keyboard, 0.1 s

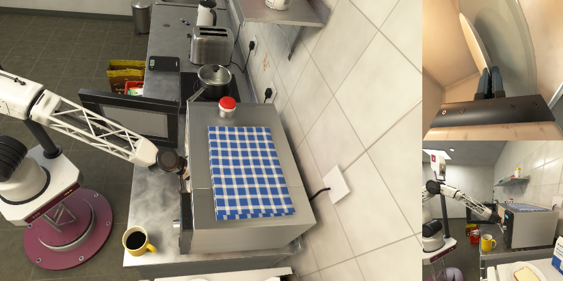R 73 859 494, 87 49 9, -49 87 -5, 4. Camera 936, 9 79 61, 99 -11 0

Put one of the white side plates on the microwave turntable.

> z15
